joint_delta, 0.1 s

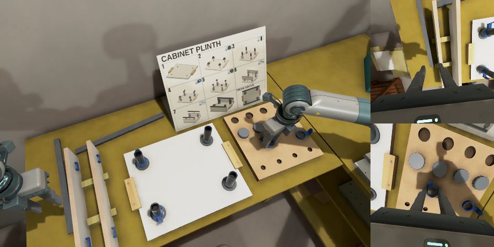R joints 83 62 -81 120 -92 94 -130, 508 -334 41, 0 0 -100, 15 -99 0, 37. L joints 131 63 -124 108 107 -88 39, 532 422 169, 0 0 -100, 0 -100 0, 44. Torso joints 605. Base. Camera 245 114 817, 50 -19 -84, -37 -93 -1

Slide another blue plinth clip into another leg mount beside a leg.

R524465512485524527544490 L500500500499500500499500 B500500500
